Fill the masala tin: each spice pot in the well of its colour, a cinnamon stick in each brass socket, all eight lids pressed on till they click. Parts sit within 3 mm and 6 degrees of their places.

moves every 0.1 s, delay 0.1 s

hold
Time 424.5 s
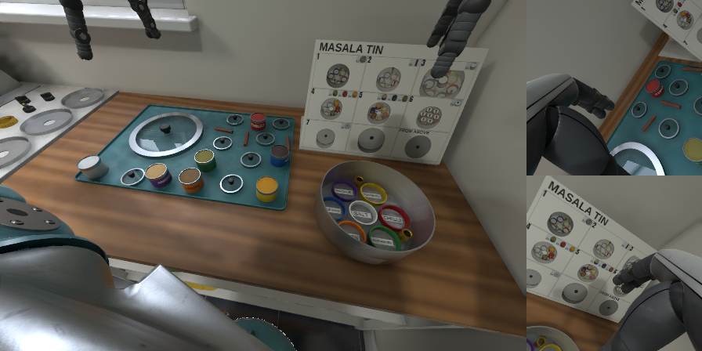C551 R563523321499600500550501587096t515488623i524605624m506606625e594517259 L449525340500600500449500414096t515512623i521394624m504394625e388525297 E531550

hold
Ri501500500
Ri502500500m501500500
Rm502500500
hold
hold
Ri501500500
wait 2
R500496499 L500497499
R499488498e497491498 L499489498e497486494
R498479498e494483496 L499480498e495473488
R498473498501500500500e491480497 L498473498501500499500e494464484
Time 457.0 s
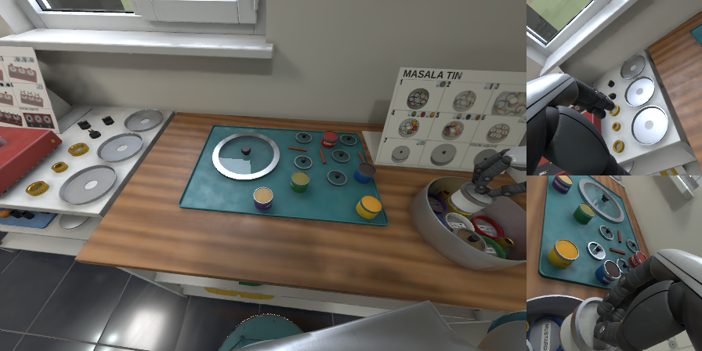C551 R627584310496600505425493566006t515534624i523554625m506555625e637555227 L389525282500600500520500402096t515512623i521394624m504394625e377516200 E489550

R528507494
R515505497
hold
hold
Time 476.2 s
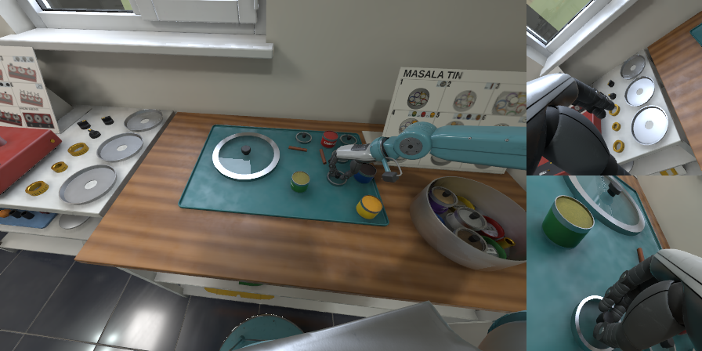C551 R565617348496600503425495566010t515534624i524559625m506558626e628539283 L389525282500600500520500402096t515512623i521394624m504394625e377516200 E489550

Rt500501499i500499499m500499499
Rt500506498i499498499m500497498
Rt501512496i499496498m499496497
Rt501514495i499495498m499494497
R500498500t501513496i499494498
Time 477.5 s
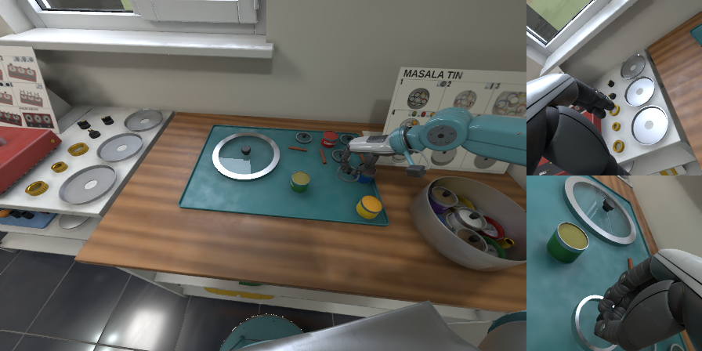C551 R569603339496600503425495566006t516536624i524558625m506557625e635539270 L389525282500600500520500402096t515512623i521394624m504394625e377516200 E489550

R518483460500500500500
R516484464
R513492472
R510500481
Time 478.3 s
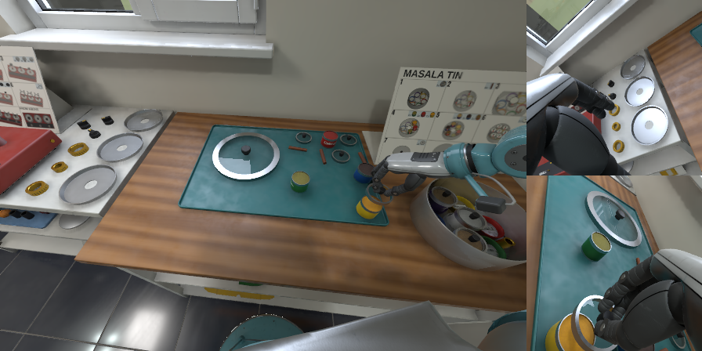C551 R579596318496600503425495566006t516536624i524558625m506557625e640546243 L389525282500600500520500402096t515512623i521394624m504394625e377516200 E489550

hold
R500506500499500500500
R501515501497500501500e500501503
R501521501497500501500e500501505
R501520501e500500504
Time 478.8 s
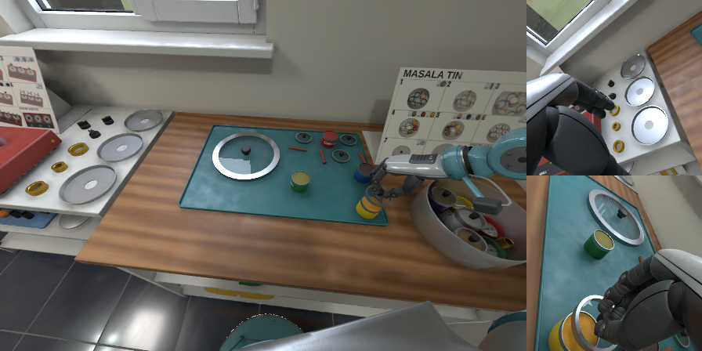C551 R579599318496600501425496566006t516536624i524558625m506557625e640546244 L389525282500600500520500402096t515512623i521394624m504394625e377516200 E489550

R500518499e500500502
R500515500500500501500
R500513500
R500512500
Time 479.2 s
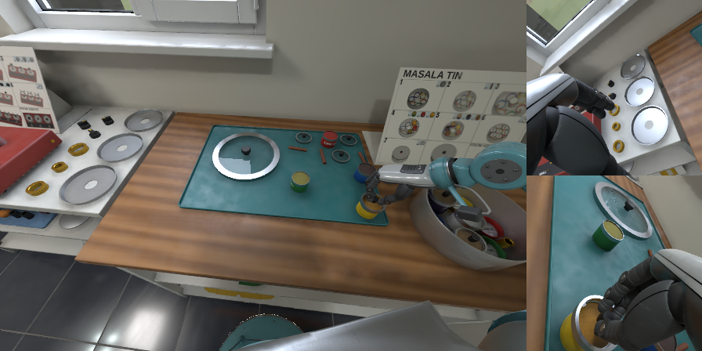C551 R579607318495600500425496566006t516536624i524558625m506557625e640546246 L389525282500600500520500402096t515512623i521394624m504394625e377516200 E489550

R500511499
hold
R501505500
R501495500
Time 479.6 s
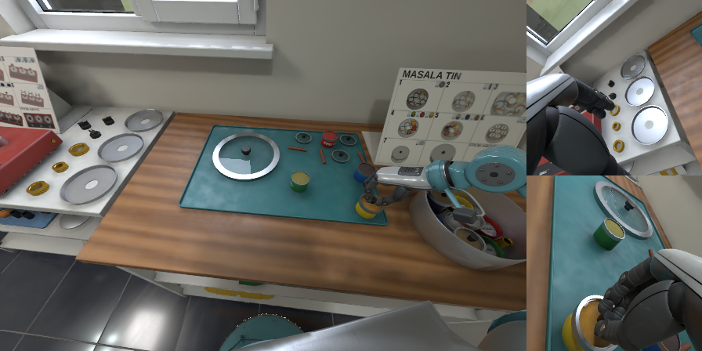C550 R579608319494600501425495566006t516536624i524557625m506556624e640546247 L389525282500600500520500402096t515512623i521394624m504394625e377516200 E489550

R501481500
R500466500
R499462499
R500467500e499503499
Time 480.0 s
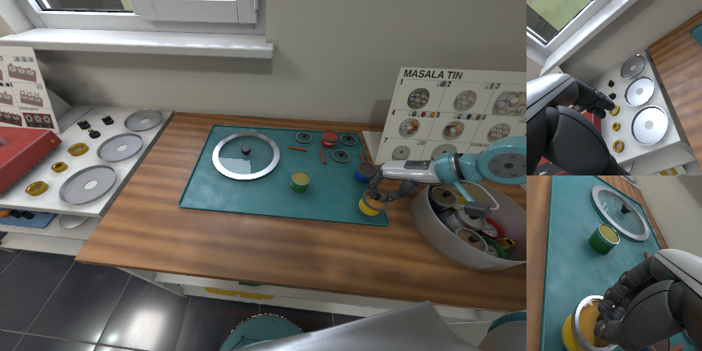C551 R579601318494600500425496566006t516536624i524558625m506556625e640545245 L389525282500600500520500402096t515512623i521394624m504394625e377516200 E489550

R500478500
R500490500
hold
hold
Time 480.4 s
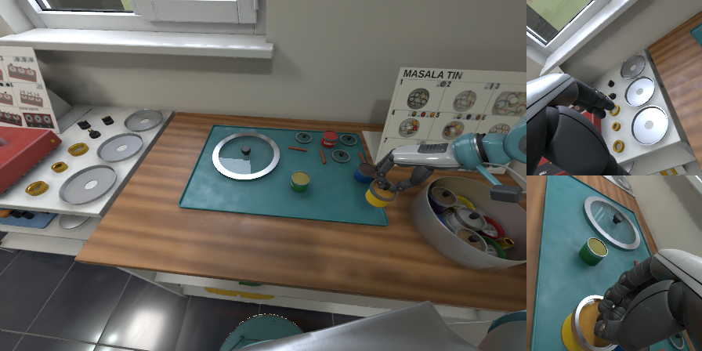C551 R579591318494600500425496566006t516536624i524558625m506556625e640546244 L389525282500600500520500402096t515512623i521394624m504394625e377516200 E489550

hold
hold
R509490501500505500500
R521481502500510500500
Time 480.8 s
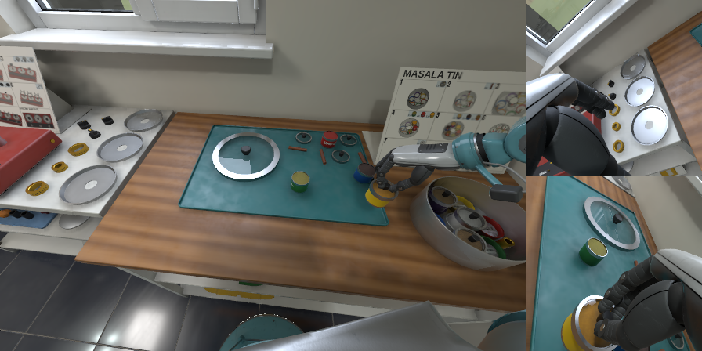C551 R579591318494600500425496567006t516536624i524558625m506556625e640546244 L389525282500600500520500402096t515512623i521394624m504394625e377516200 E489550

R537481503500513500500
R549487504500515500500e498508478
R557492505499516500500e497510481
R558495506499516500500e498508483
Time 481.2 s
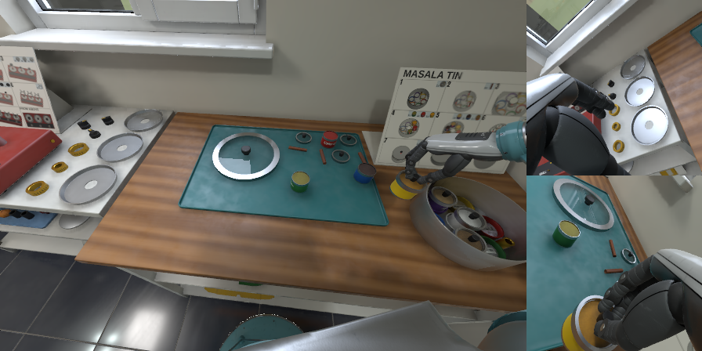C551 R596584320494600501440496580006t516536624i524558625m506556625e640548237 L389525282500600500520500402096t515512623i521394624m504394625e377516200 E489550

R558497505500514499500e498504488
R558498504500513499500e498504492
R559497503500513499500
R559499501500512500500
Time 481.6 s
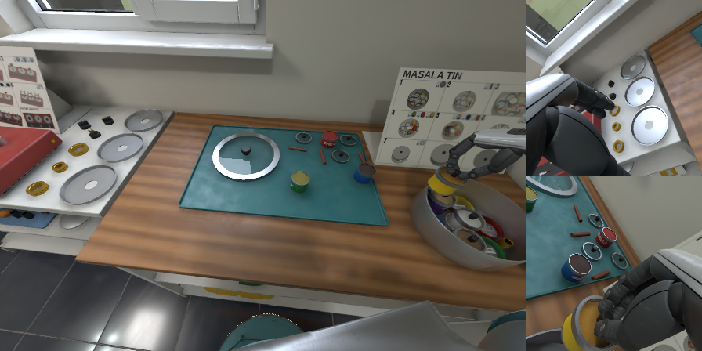C551 R620583322494600502457496590006t516536624i524558625m506556625e639552232 L389526283500600500520500402096t515512623i521394624m504394625e377517200 E489550

R557502501499510499500
R553504501499509499500e501500505
R541507500500507499500e500503503
R528509499500505499500
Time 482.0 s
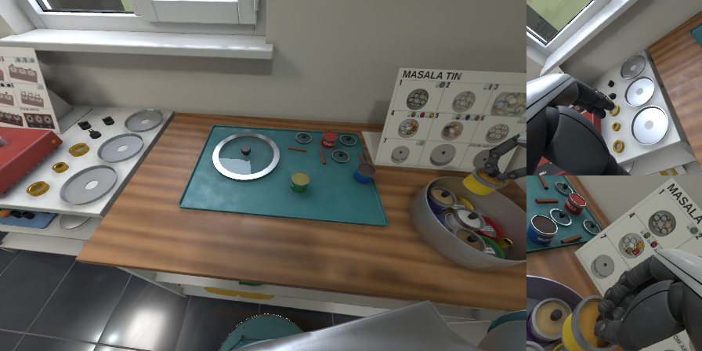C551 R643584322494600502471497596006t516536624i524558625m506556625e639551232 L389525282500600500520500402096t515512623i521394624m504394625e377516200 E489550

R514506500
R505502500
hold
hold
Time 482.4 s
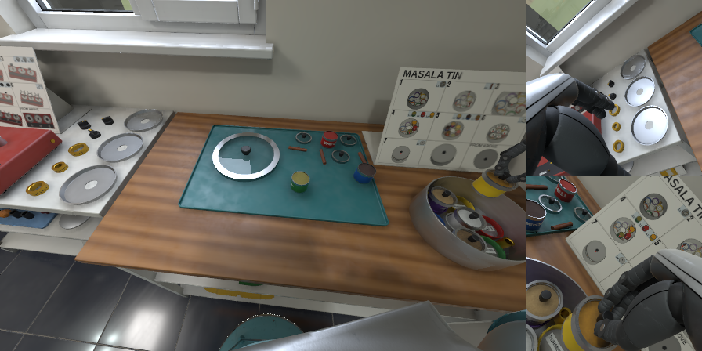C551 R649586322495600502473497596006t516536624i524558625m506556625e639551232 L389525282500600500520500402096t515512623i521394624m504394625e377516200 E489550

hold
R500513500
R500527500
R500537500
R500537500
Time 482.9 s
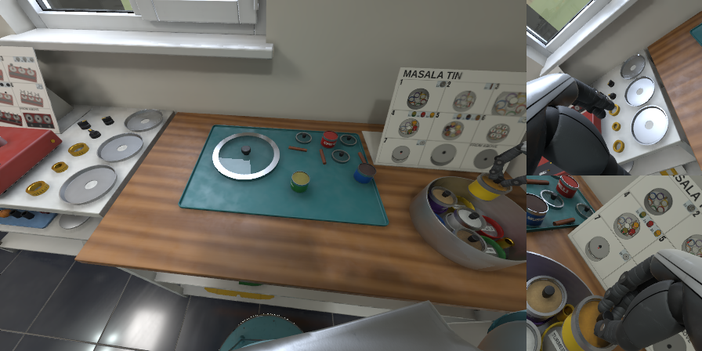C551 R649591322495600502473497596006t516536624i524558625m506556625e639552232 L389525282500600500520500402096t515512623i521394624m504394625e377516200 E489550

R500530500e499507501
R500521500e499507501
R500515500
R500513499
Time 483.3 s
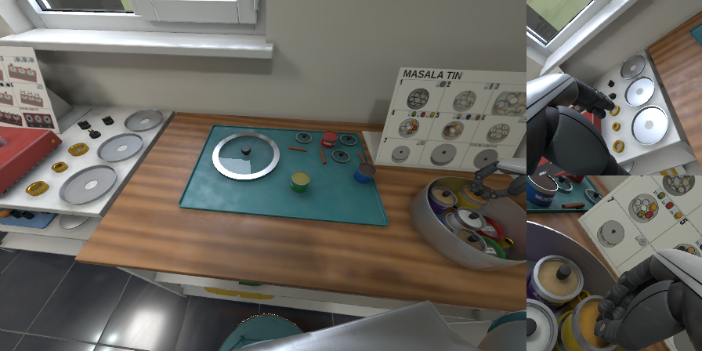C551 R649604322495600502474497596006t516536624i524558625m506556625e638554231 L389525282500600500520500402096t515512623i521394624m504394625e377516200 E489550

R500507500
hold
R500501500
hold
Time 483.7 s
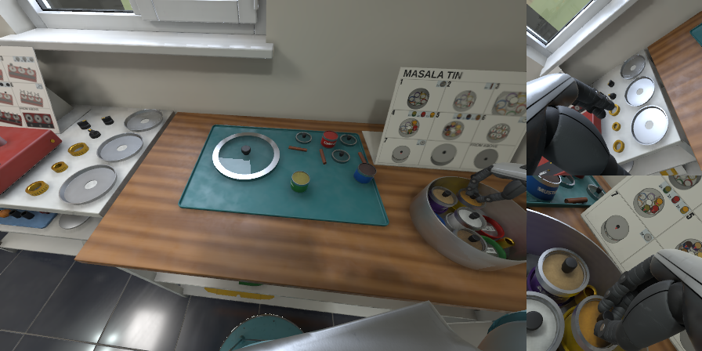C551 R649607322495600502474497596006t516536624i524558625m506556625e638554231 L389525282500600500520500402096t515512623i521394624m504394625e377516200 E489550

hold
R500502500t500506498i499497499m500497499
Rt500499500i500499500m500499500
Ri500501500m500501500
R500499500t500499500i500502500m500502500
R500488500t500498500i500503500m500503500
R498476501500500501500t500497500i500503500m500503500
R492473506t500494500i500506500m500507500
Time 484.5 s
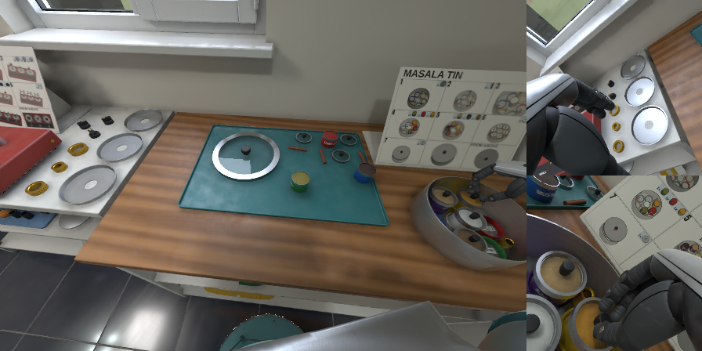C551 R649604322495600502474497596012t515533624i524560625m506559625e638554231 L389525282500600500520500402096t515512623i521394624m504394625e377516200 E489550

R484477513500499500500
R472486523500498499500t500497500
R462493531500498499500
R456499535500498500500m500501500e502493528
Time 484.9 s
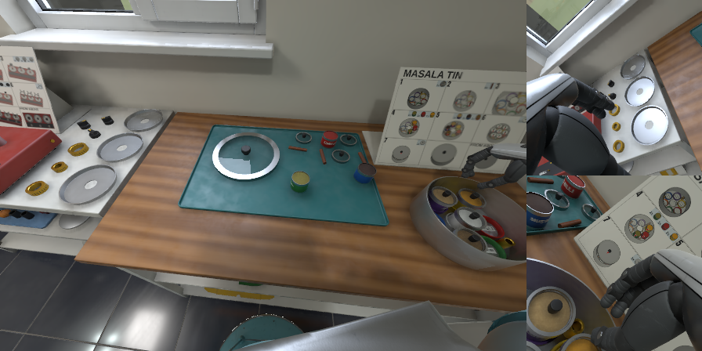C551 R640596329495600502472497596022t515528624i524566625m506565625e639551234 L389525282500600500520500402096t515512623i521394624m504394625e377516200 E489550

R454502536501498500500
R455504536501498500500
R454505535501497500500
R454505535501497499500
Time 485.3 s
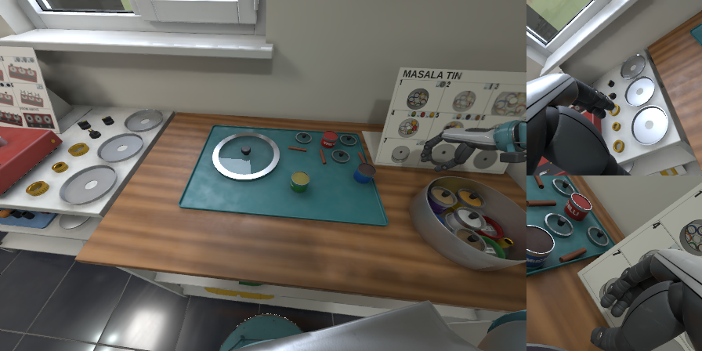C551 R621598344496600502469497595023t515528624i524566625m506566625e640546248 L389525282500600500520500402096t515512623i521394624m504394625e377516200 E489550

R454505535
R454505535501498500500
R454504535501497500500
R453503534
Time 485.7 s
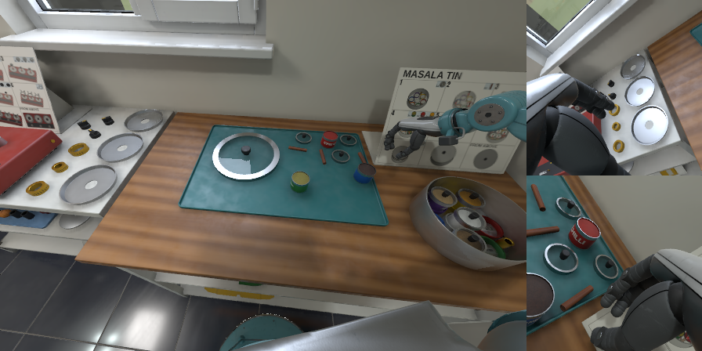C551 R602600359496600502466497594023t515528624i524566625m506566625e636539266 L389525282500600500520500402096t515512623i521394624m504394625e377516200 E489550

R453503534501498500500
R453503534501498500500e472488544
R453502533501497499500e468489543
R453501533502497499500e465493541
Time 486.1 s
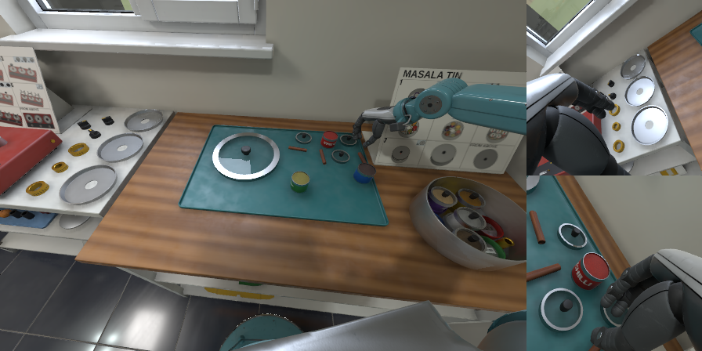C551 R582601373497600502463497593023t515528624i524566625m506566625e626534285 L389525282500600500520500402096t515512623i521394624m504394625e377516200 E489550

R452502533e462497538
R452503533501498500500
R453504533501498500500
R454505531501498499500
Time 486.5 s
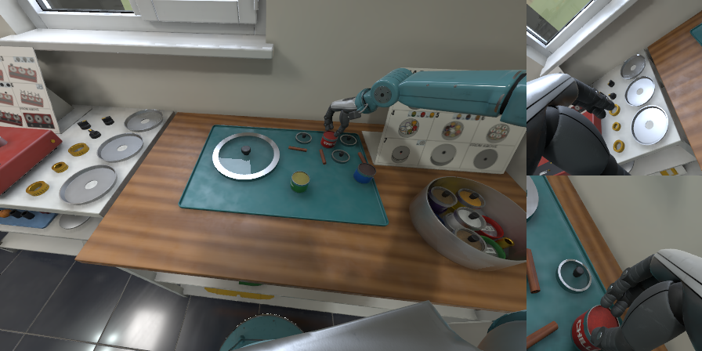C551 R562602386497600503459496591023t515528624i524566625m506566625e610533302 L389525282500600500520500402096t515512623i521394624m504394625e377516200 E489550

R457505529501498499500
R467507523501498500500
R478509516
R489506508501499500500
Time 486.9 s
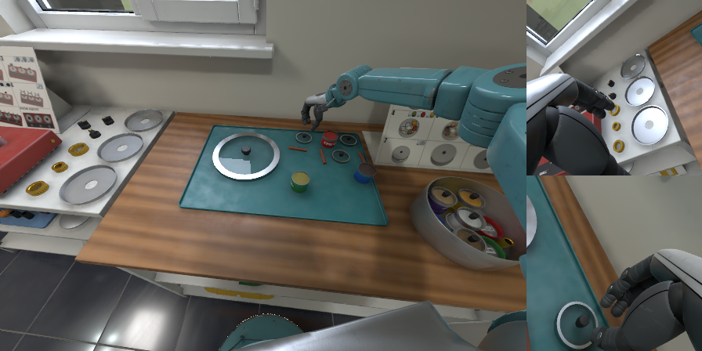C551 R547605397498600503457496590023t515528624i524566625m506566625e592538312 L389525282500600500520500402096t515512623i521394624m504394625e377516200 E489550

R496502503
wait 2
R501500500
hold
R502499501
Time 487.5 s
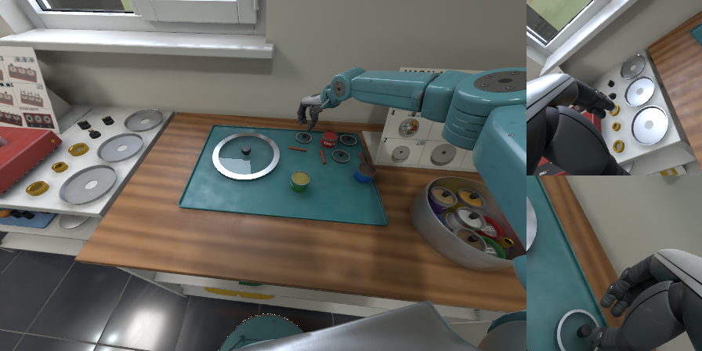C551 R545606398498600504456495590023t515528624i524566625m506566625e589540313 L389525282500600500520500402096t515512623i521394624m504394625e377516200 E489550

hold
hold
hold
R500509500
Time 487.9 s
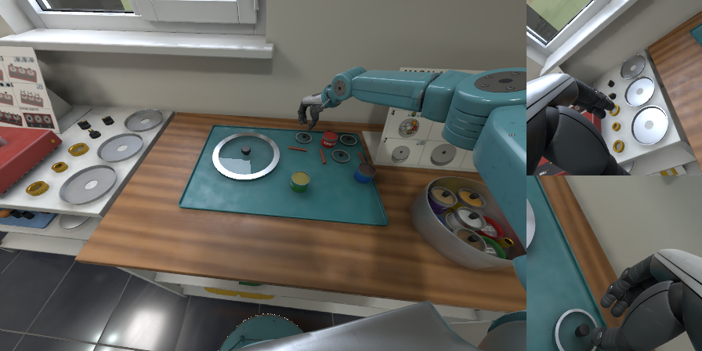C551 R545606399498600504456495590023t515528624i524566625m506566625e589540313 L389525282500600500520500402096t515512623i521394624m504394625e377516200 E489550

R500518500500500499500
R499522500
R499520500e494508502
R499516500
